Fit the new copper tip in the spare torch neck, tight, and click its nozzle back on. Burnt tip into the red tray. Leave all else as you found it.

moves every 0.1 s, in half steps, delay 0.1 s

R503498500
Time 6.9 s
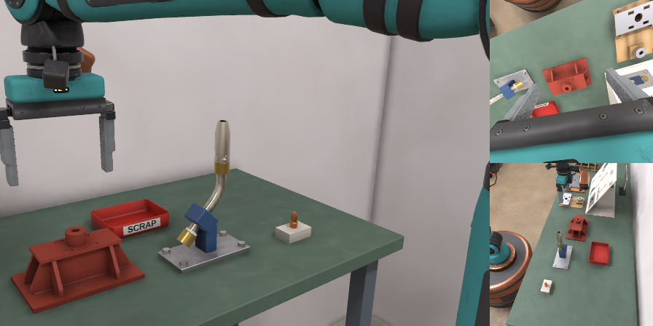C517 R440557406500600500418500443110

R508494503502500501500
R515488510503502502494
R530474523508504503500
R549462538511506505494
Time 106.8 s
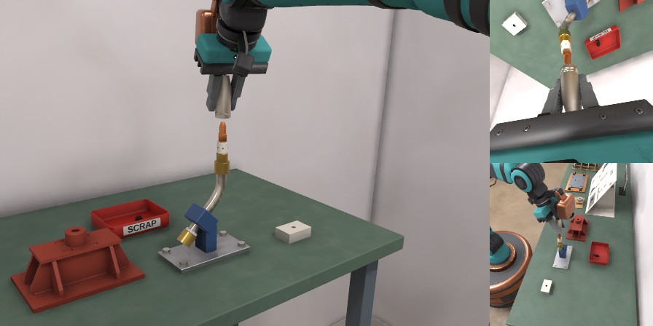C517 R489543464481588543409500460026

R502526496
R501530498
R501532498
R501532498
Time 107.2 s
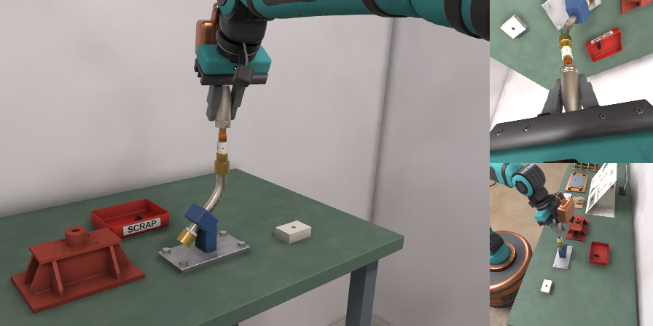C517 R489548464481588543409500460026

R502530496
R501524498
R501518498
R501508498
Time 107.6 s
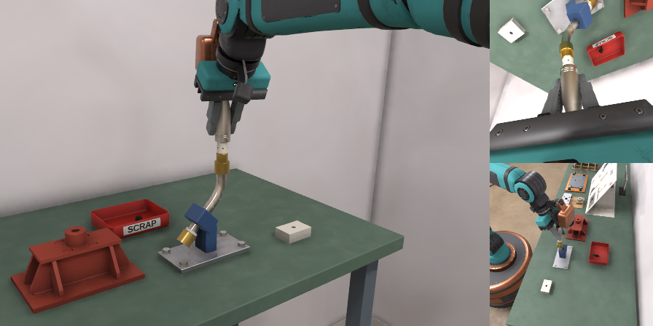C517 R489554464481588543409500460026

hold
hold
hold
R501504498
R501514498
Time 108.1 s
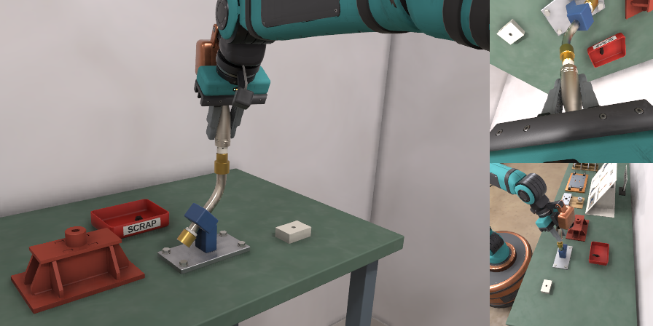C517 R489555464481588543409500460026

R501524498
R501530498
R501528498
R501526498
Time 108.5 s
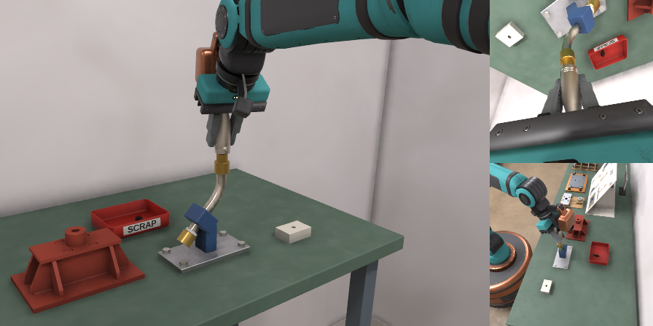C517 R489559463481588543409499460026

R501524498
R501520498
R501518498
hold
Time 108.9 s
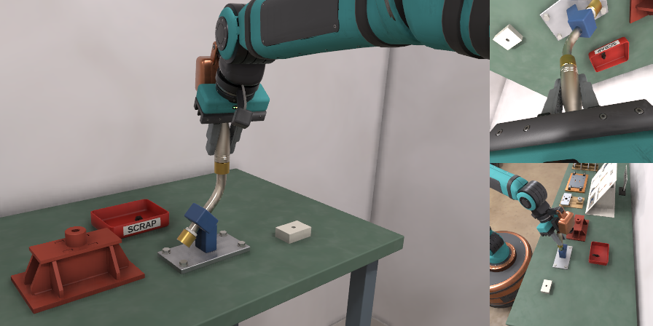C517 R489562463481588543409500460026

R501506498
R501500498
R501496498
R501492498
R501490498
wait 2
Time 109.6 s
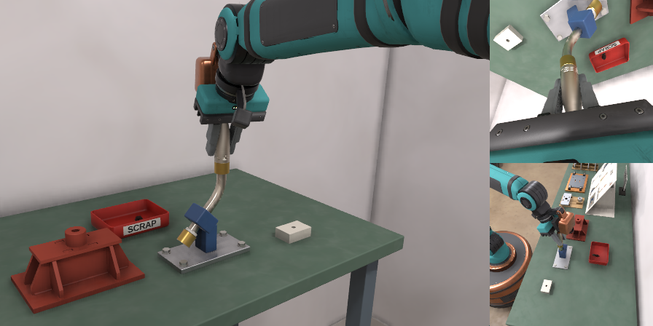C517 R489562463481589542409500460026

R501494498502500501515
R501496498502500501514
R502494496
R502492495500500500512
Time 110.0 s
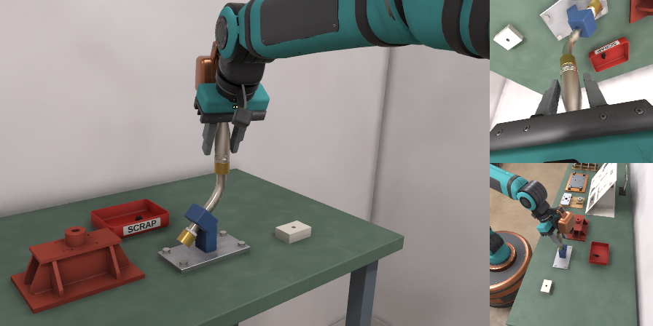C517 R489562463481588543409500460040

R506476487
R510458478500500500521
R515436467
R518422460500500500511
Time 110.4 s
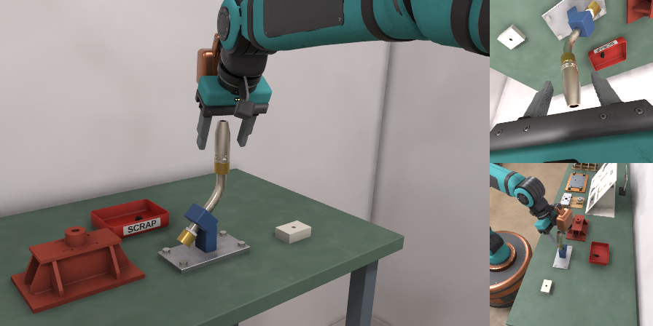C517 R490556460481588543409500460065

R519414456
R519414458500500500504
R515430465
R511450476
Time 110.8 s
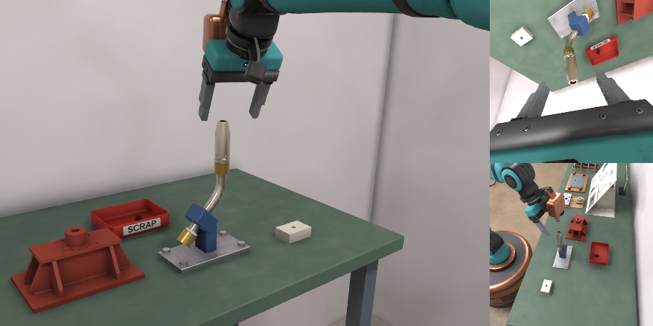C517 R493541453481588543409500460080

R506474487
hold
hold
hold
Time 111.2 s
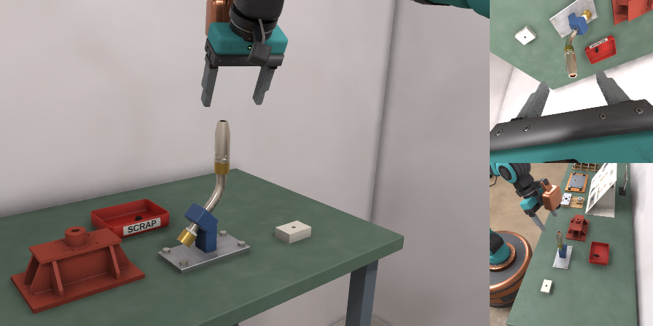C517 R494538452481588543409500460080

hold
hold
hold
hold
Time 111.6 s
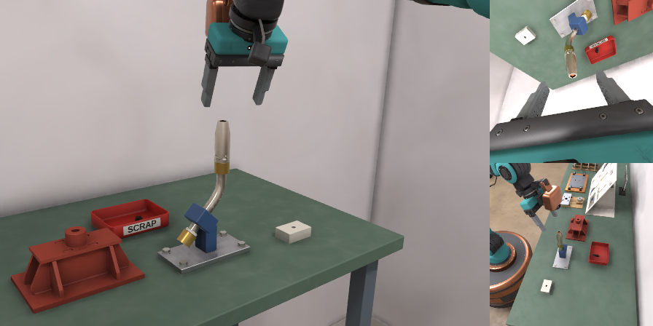C517 R494538452481588543409500460080

hold
hold
hold
hold
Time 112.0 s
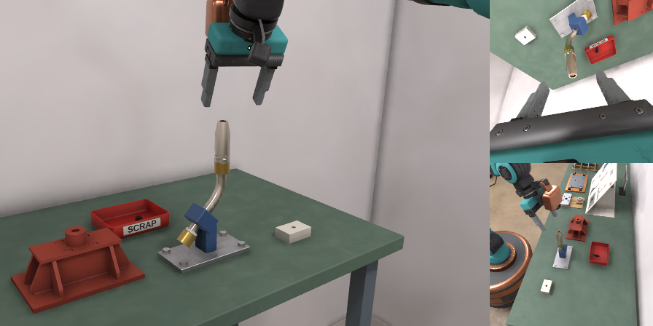C517 R494538452481588543409500460080

done
